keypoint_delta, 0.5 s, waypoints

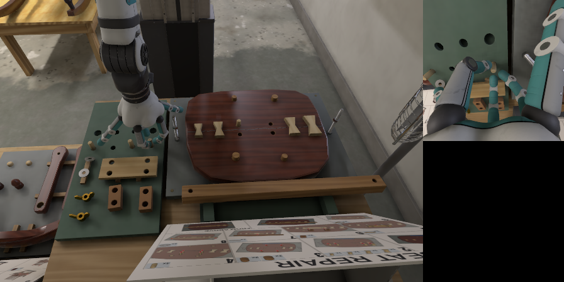R -161 542 432, 0 100 0, 53 0 -85, 20, tips 0 -18 147, 111 -36 131, 11 15 147, -10 15 147, -113 -37 129. Base. Camera 1435, 0 79 61, 100 -1 0

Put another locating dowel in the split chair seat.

R501511501496500502500499494t500500500i502500498m501500499r500500500l500500500 B500500500
